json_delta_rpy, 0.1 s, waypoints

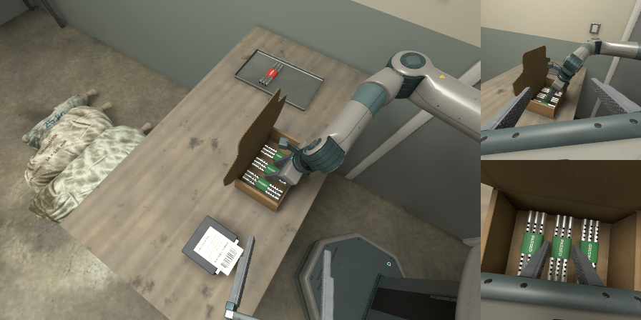R 657 -50 881, 41 0 -91, 0 -100 0, 50. L 529 197 1151, 29 -92 -25, -91 -35 24, 128. Base. Camera 591 273 1607, 23 -36 -90, -83 -55 2

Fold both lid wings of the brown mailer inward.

{"right": {"position": {"x": 0.0, "y": 0.0, "z": 6.1}, "rotation": {"roll": 0.0, "pitch": 0.1, "yaw": -0.3}}, "left": {"position": {"x": -0.2, "y": -0.4, "z": 0.1}, "rotation": {"roll": 0.0, "pitch": -0.1, "yaw": 0.0}}, "base": {"forward": 0.7, "left": 0.0, "turn_left": 0.0}}
